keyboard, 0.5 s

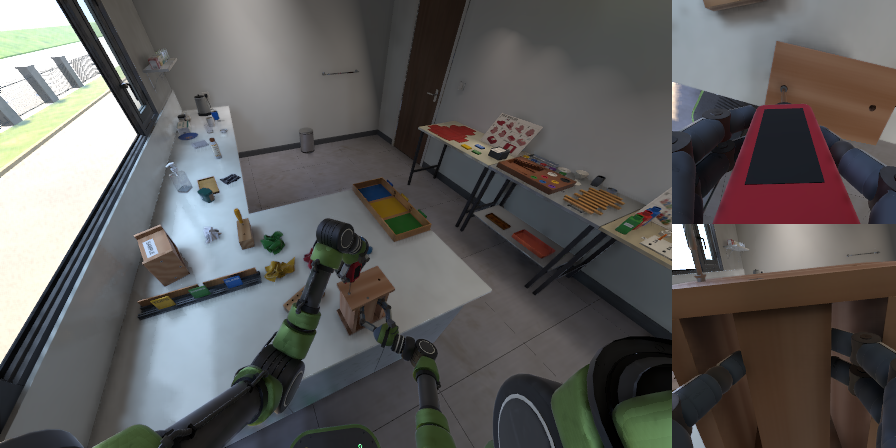R 130 824 414, -42 0 91, 91 0 42, 53, tips 0 -33 144, 12 37 147, -12 37 147. L 53 634 433, -2 100 0, 84 2 55, 35, tips 0 27 144, 12 -27 146, -12 -24 146. Base. Head -6 43. Camera 1827, 0 69 73, 100 0 0

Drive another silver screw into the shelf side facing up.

R> x15 L> a1 f1 x15
